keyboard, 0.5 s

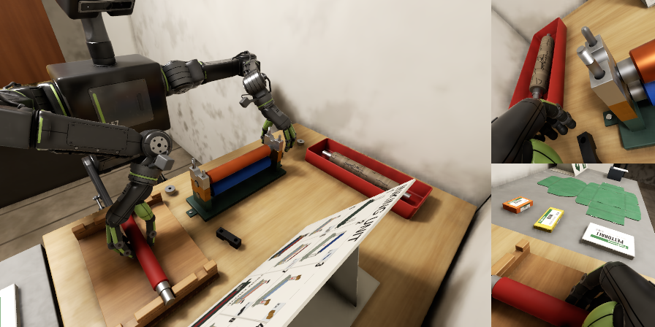R -213 459 309, 27 91 -32, -76 0 -65, 24, tips 16 29 124, 20 68 125, 4 68 125, -12 66 122, -28 68 109. L 121 455 731, -1 100 1, -88 -1 48, 75, tips 15 -2 125, 21 -91 125, 4 -91 126, -13 -92 122, -27 -90 109. Base. Camera 1321, 2 60 80, 100 -3 0

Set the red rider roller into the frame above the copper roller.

R> r28 q1 x15 thumb -1 0 0 little 0 -2 -1 L> x1
